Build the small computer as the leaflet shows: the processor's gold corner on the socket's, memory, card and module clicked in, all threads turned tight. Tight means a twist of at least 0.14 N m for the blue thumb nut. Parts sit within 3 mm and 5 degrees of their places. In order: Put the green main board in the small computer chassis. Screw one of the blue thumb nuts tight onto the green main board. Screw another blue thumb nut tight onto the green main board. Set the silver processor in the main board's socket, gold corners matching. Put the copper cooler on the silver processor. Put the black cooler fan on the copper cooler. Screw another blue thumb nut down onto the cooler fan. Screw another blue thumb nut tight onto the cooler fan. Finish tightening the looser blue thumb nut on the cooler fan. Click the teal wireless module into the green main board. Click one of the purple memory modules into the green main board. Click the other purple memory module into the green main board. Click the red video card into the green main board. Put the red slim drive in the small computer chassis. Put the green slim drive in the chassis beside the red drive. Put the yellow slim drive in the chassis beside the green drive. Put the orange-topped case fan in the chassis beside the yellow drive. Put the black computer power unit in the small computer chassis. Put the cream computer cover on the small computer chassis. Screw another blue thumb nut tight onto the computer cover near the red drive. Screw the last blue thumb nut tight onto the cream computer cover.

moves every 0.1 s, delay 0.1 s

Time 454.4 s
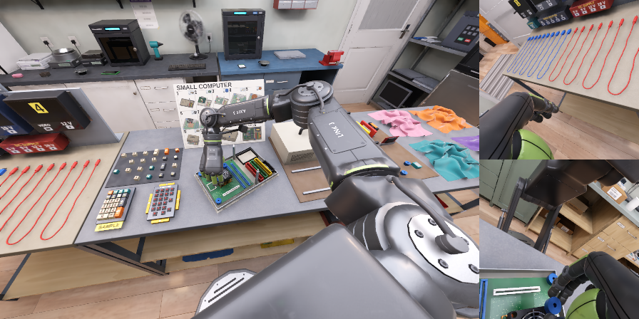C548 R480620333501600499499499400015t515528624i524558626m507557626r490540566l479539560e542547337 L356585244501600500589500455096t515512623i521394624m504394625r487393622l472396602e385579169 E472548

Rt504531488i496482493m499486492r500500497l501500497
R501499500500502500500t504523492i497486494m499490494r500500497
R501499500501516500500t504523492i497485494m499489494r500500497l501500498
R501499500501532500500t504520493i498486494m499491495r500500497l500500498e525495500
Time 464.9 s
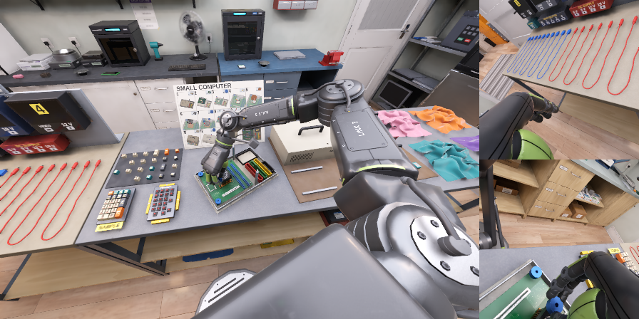C548 R480621333501600500439500420010t508532623i525556625m506559625r490541557l479540552e558545336 L356586244501600500589500455096t515512623i521394624m504394625r487393622l472396602e385579169 E472548

R500498500500502500500r500501499l500501499
R500498500500509500500
R500499501500516500500t517529488i496485493r500501499l500501499
R500499500501521500500
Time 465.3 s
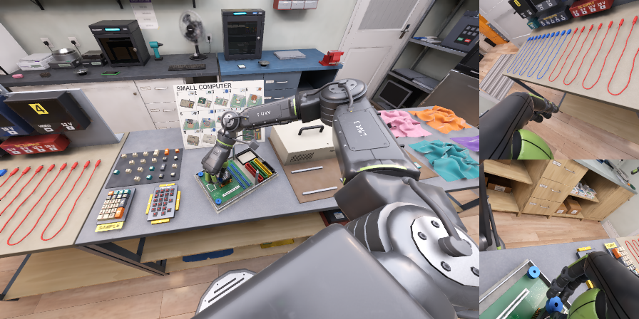C548 R480621333501600499429500429008t509533623i526557625m505556624r490542556l478541551e560544335 L356586244500600500589500455096t515512623i521394624m504394625r487393622l472396602e385579169 E472548

R502498499501521500500t516528488i495483492m500489494r499502499
R502498498500513501500
Rt518528488i493482492
R502498498500501500500
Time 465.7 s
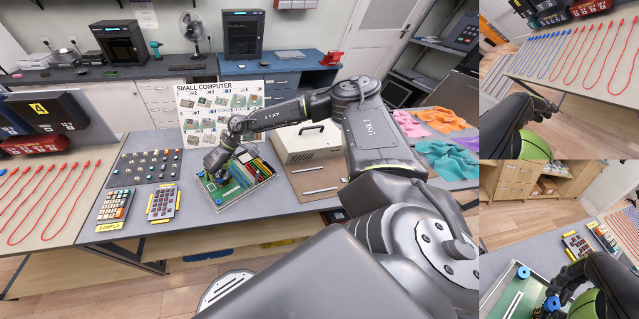C548 R479621333500600500417500445007t509534623i526557625m506555624r490543556l478542551e564542334 L356586243500600500589500455096t515512623i521394624m504394625r487393622l472396602e385579168 E472548

hold
Rt520528488i496482492
Rt513521493i497486494m499492496
Rt505508499i498495499m500497499
Rt499499500i499501500m500501500
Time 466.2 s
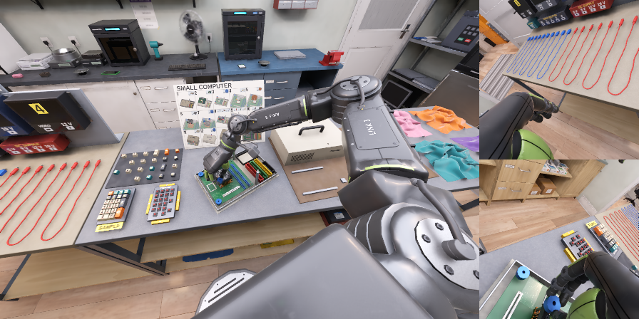C548 R480621333500600500417500445009t509533623i525558626m506555624r490543556l478542551e564542334 L356586243500600500589500455096t515512623i521394624m504394625r487393622l472396602e385579168 E472548

Rt500497500i500503500m501503500
Rt501495500i500505500m500505500
Rt505492500i500511499m500511500r500498504l501498504
Rt507492501i499508500m500512501r500499503l500499503
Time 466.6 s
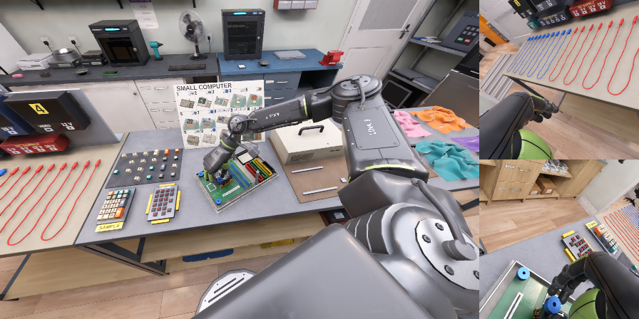C548 R480621333500600500416500445020t509527623i525564626m506562624r490543557l478541552e564542334 L356586244500600500589500455096t515512623i521394624m504394625r487393622l472396602e385579169 E472548

Rt506497501i499504500m500507501r500498507l501498506
Rt503501501i499500500m500501501r500499504l500499503
Rr500500504l500500503
R501498499m500499500r500500502l500500502
